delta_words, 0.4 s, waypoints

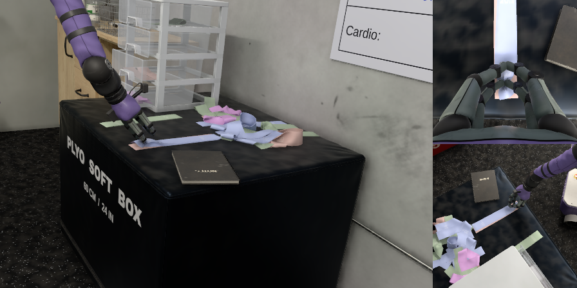R -169 434 1269, 50 79 35, 58 0 -82, 0, tips 18 -2 147, 18 7 148, -18 6 147, -18 -9 147. Camera 1068, 3 33 94, 100 -10 0

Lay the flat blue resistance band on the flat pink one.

R down 1 away 1 tipaway 0 open 1t500534474i500451457m500455462r500546462
